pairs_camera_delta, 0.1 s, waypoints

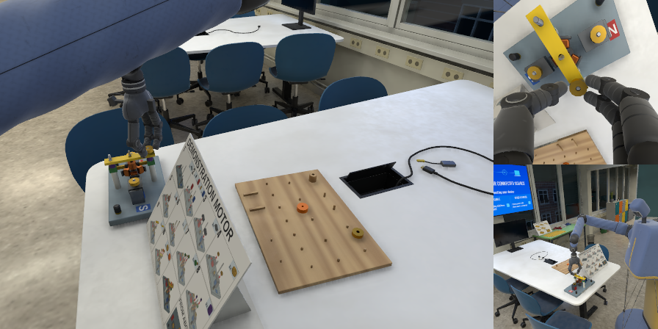R -297 -53 978, 1 83 56, 24 -55 80, 27, tips 0 -25 176, 15 25 178, -15 25 179. Base. Camera 650, -1 -83 -56

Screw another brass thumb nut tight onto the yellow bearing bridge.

position x=+0 y=+0 z=+0 rotation rx=-0.1 ry=-8.4 rz=-5.6 grip=+1 thumb thumb_x=+0 thumb_y=+0 thumb_z=+0 index index_x=+0 index_y=+0 index_z=+0 middle middle_x=+0 middle_y=-1 middle_z=+0 | base forward=+0 left=+0 turn_left=+0.0
